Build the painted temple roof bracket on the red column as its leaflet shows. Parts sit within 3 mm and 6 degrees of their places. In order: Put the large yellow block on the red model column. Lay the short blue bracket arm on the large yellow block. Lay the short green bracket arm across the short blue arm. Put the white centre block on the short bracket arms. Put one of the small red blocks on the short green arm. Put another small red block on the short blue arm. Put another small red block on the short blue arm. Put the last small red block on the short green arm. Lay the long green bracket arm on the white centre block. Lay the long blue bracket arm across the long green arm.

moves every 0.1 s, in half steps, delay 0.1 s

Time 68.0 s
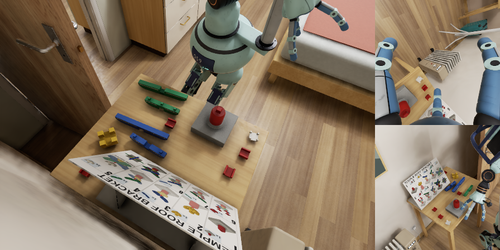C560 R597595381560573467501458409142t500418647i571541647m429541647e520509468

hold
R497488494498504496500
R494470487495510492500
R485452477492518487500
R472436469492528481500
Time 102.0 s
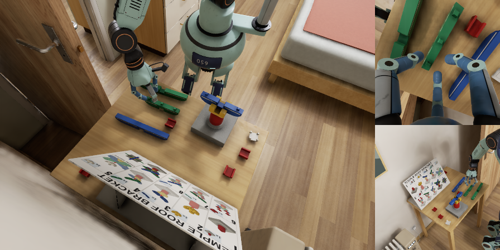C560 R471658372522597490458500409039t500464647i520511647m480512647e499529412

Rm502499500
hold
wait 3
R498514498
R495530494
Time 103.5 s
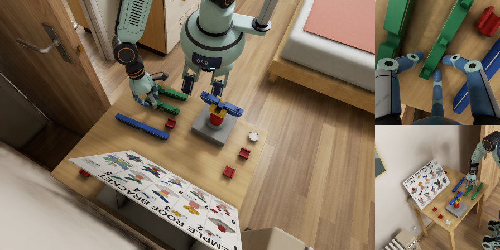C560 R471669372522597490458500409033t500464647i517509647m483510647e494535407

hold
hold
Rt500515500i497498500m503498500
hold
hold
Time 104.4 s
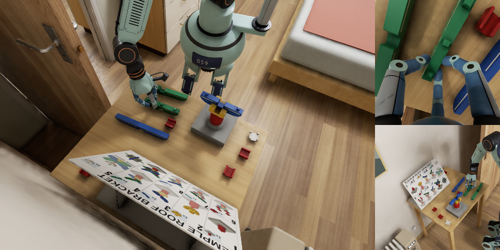C560 R471669372522597490458500409022t500477648i514509647m486510647e494535407

Rt500512494i495494497m505491496
Rt500513493i495492496m506489495
hold
hold
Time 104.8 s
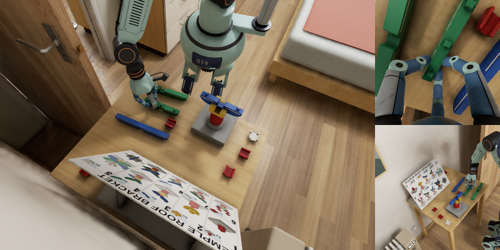C560 R471669372522597490458500409020t500478647i513510647m486509647e494535407

hold
R500492500
R500484500
R500474500
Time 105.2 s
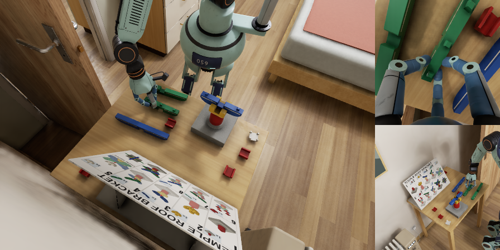C560 R471668372522597490458500409020t500478647i513509647m486509647e494535408

R500464500
R500456500
R500460502
R498476500
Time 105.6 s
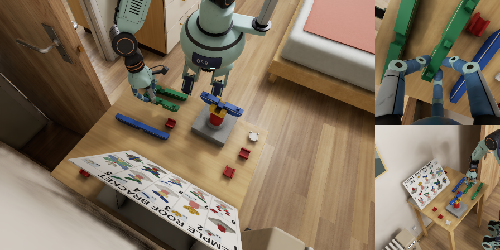C560 R471660372522597489458500409020t500478647i513509647m486509647e497530411

hold
hold
R502500500
R502496500500498500500
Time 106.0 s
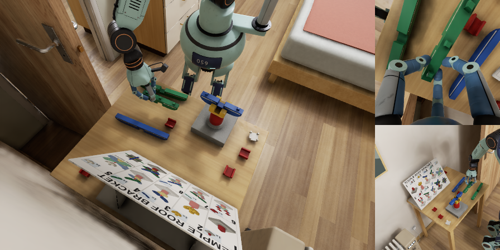C560 R471658372522597490458500409020t500478647i513509647m486509647e498529412

R500480500500496500500
R502460498500490500500
R508440495500482500500
R517422490500472498500
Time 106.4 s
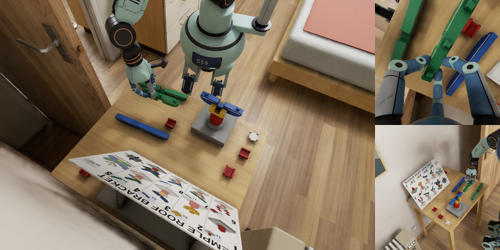C560 R471652371522597491463500407020t500478647i513509647m486509647e501527414

R532412482498462498500
R547406475498450498500
R562414465500442498500
R576422457500436496500
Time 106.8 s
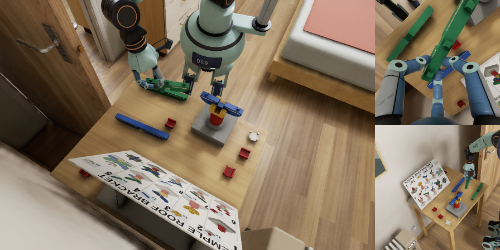C560 R480632367525597497495498400020t500478647i513509647m486509647e510520419

R585438452500436496500
R589452450500436496500
R595464447500436496500
R600474444500436496500
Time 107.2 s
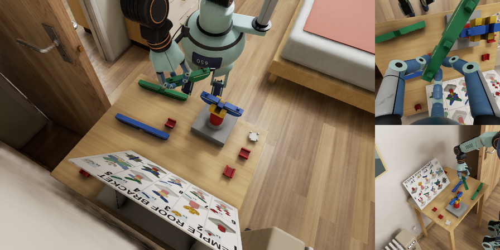C560 R499619357524597510543498410020t500478647i513509647m486509647e519518419

R602486444500440496500
R603496446500446496500
R591512451502456496500
R578524459500466496500
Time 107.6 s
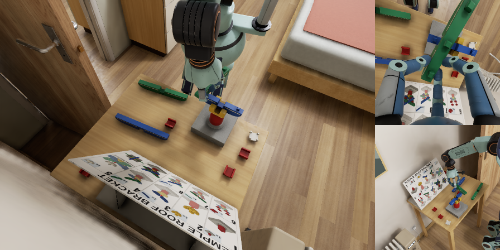C560 R521617345519596520578497437020t500478647i513509647m486509647e525520411

R547536475500480498500
R525540487500488498500
R508526495
hold
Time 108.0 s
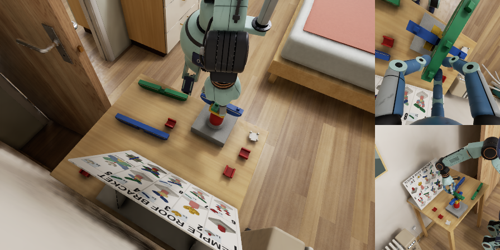C560 R531624340517596523586497450020t500478647i513509647m486509647e529526403

hold
R500500500
R500502500
R500508498498500500500
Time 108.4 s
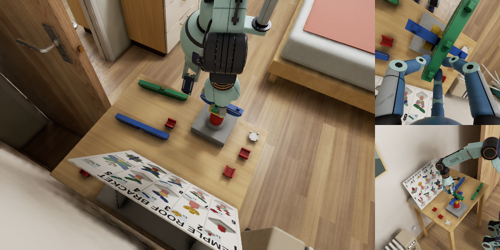C560 R531625340517596523586496449020t500478647i513509647m486509647e528526403

R500516496498498502500
R500516498
R500510498
R498506500
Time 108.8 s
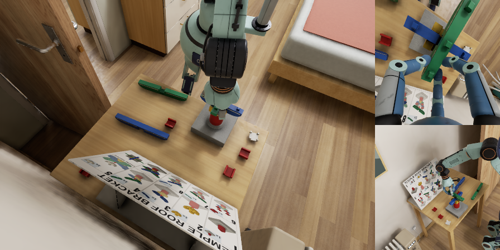C560 R531628339516596522587497450020t500478647i513509647m486509647e529527402

R498508502
R500512500
R500514500
R500516500
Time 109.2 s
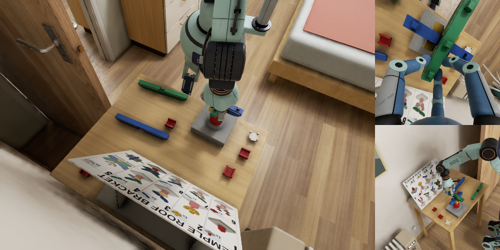C560 R530630339516596522587497450020t500478647i513509647m486509647e528527401

R500516500
R500516500
R500514500
R500514500
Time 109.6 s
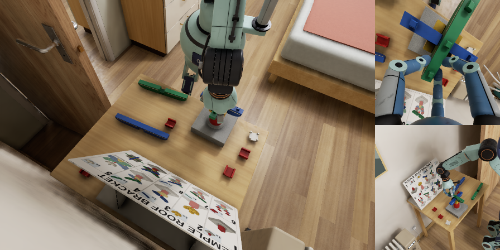C560 R530633339516596522587497450020t500478647i513509647m486509647e528528400

R500514500
R500510500
hold
hold
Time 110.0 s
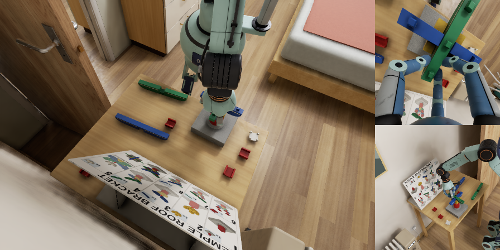C560 R530636339516596522587497450020t500478647i513509647m486509647e528529399

Rt500493500i507504500m492504500
Rt500488500i507504499m493504499
Rt500486500i507504499m493504499
Rt500493500i507503500m494504500
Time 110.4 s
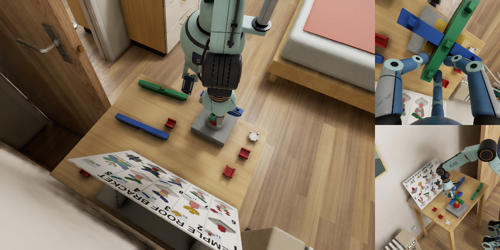C560 R530636339516596522587497450033t500470647i517512646m481511646e528529399

Rt500502500i503501501m498501501
Rt500506500i501499501
hold
Rt500503500m501499500
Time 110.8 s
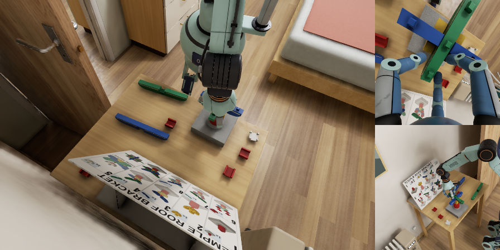C560 R530636339516596522587497450038t500470646i521513647m478513647e528529399

hold
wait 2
R502496500
R502490500
R502474498
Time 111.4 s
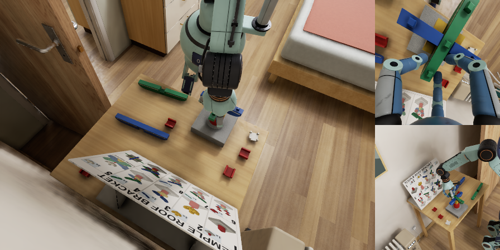C560 R531635339516596522587497450036t500472646i521513647m479513647e528529399

R506458495
R532456478496498502500
R562464463494494505500
R592484457493490507500
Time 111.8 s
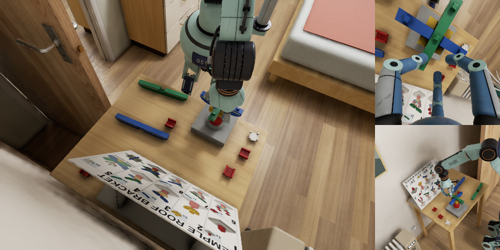C560 R535627336515597520587497451036t500472646i521513647m479513647e530527401

R612508459489488507500
R617532469485486508500
R616552479485486508500
R600574497485486508500
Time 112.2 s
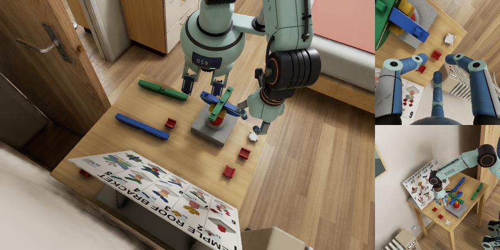C560 R559630328507599513592499460036t500472646i521513647m479513647e540530397

R584594513485486506500
R555598526484488504500
R532596535486490504500
R514578535492492503500
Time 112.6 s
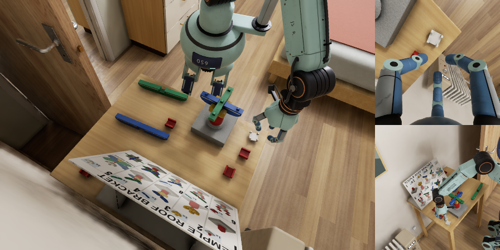C560 R575650331501600503595500469036t500472646i521513647m479513647e550535394

R503558528496496500500
R500530516
R499510506498500500500
R500500500
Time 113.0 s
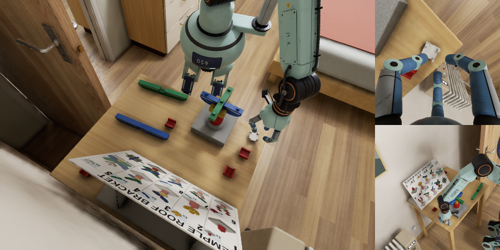C560 R576661336500600500596500472036t500472646i521513647m479513647e553537392

hold
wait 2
Rt500481501i494496500m506496500
hold
Rt500482500
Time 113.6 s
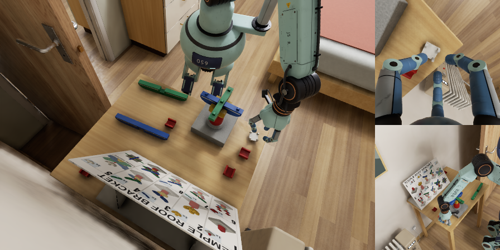C560 R576661336500600500596500472037t500468647i520512647m480512647e553537392

hold
Rt500496499
hold
hold
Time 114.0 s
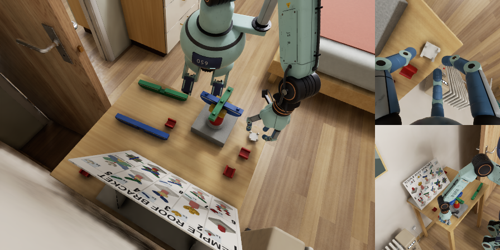C560 R576661336500600500596500472041t500450646i515509647m485509647e553537392

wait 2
R500516498500498500500
R502530496
R502534496500498500500
R500534500
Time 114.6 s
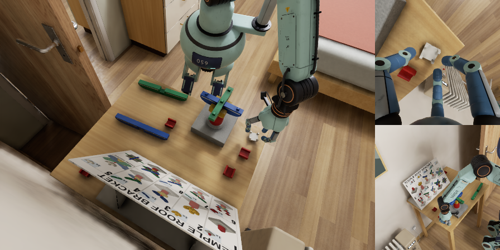C560 R577664335500600500596500473041t500449646i515509647m485509647e553539391

R500530500
R500524500
R498518500
R496512502
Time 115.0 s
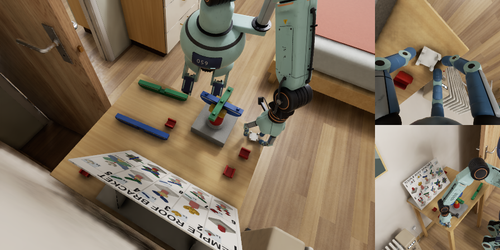C560 R577671335500600500596500473041t500449646i515509647m485509647e554543388

R498506502
hold
hold
Rt500515500i498499500m502499500
hold
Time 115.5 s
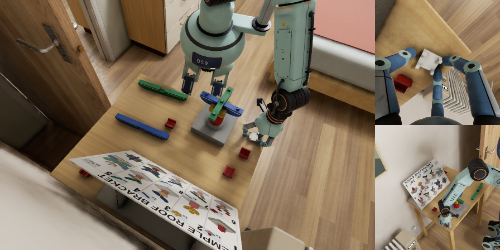C560 R576672335500600500596500473041t500449646i515509647m485509647e554543387

hold
Rt500505500
Rt500507500i499498500m501498500
Rt500509499i499497500m502496500
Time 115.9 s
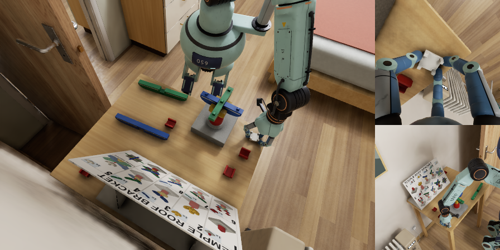C560 R576672335500600500596500473032t500462647i514509647m486509647e554543387

Rt500510498i498495499m502495499
Rt500511497i498494498m503494498
Rt500511496i498493497m503493497
Rt500512495i498492497m503492496
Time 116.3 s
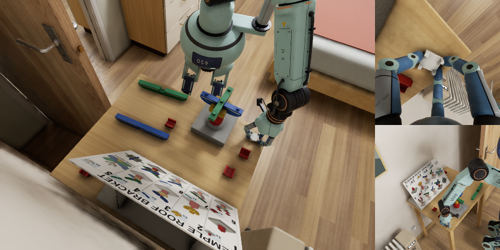C560 R576672335500600500596500473030t500464647i513509647m487509647e554543387

hold
hold
R500494500
R500484500
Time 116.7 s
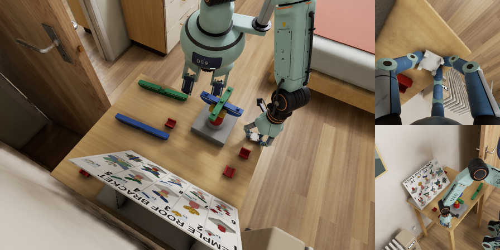C560 R576672335500600500596500473029t500463646i514508647m487509646e554543387

R500472500
R500464500
R500458500
R500460498
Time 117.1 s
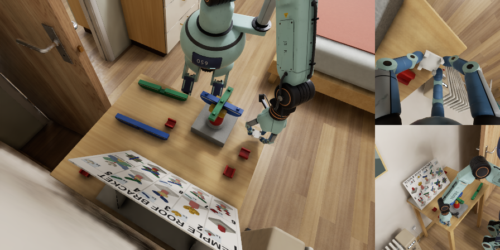C560 R576666335500600500596500473029t500463646i514508647m487509646e554540390

R500474498
R500492500
hold
hold
R501480492
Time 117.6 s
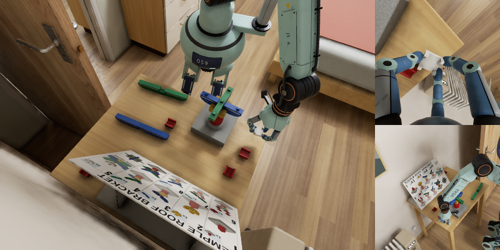C560 R576661335500600500596500473029t500463646i514508647m487509646e553537392

R500458484502502500500
R494436479502506500500
R485418474500510500500
R468404480502512498500
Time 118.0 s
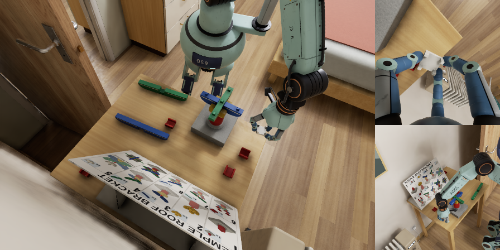C560 R576652332500600501596500471029t500463646i514508647m487509646e551534394

R447396490502514498500
R428398504502516500500
R416414522502518500500
R404434537502518500500
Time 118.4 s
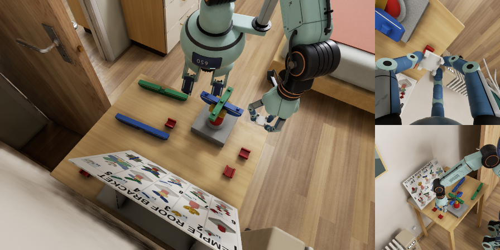C560 R565630330501600501592499461029t500463646i514508647m487509646e544526403

R399454550504516500500
R410484558504512500500
R426510559502510500500
R453532544
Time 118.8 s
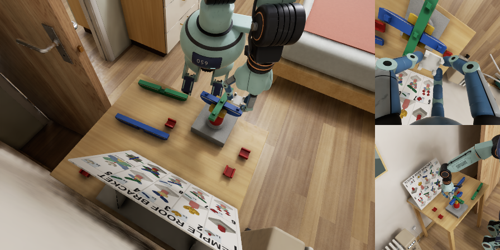C560 R544620340503600502587498450029t500463646i514508647m487509646e535517416

R477540527502504500500
R493526511
R498510504
R500502502500500502500
